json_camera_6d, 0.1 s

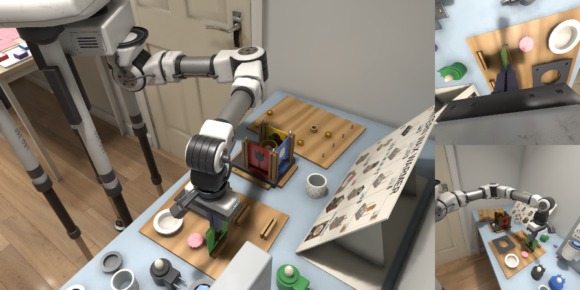R -3 183 767, 8 74 67, -82 -33 47, 2. Base. Camera 754, -8 -74 -66
{"arm": {"position": [-0.003, 0.183, 0.767], "rotation": [-0.566, 0.583, -0.583, -0.821, -0.331, 0.466], "gripper": 0.002}, "base": [0.000, 0.000, 0.000]}

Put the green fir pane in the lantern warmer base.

{"arm": {"position": [0.002, 0.147, 0.760], "rotation": [-0.570, 0.582, -0.580, -0.818, -0.334, 0.468], "gripper": 0.000}, "base": [0.000, 0.000, 0.000]}
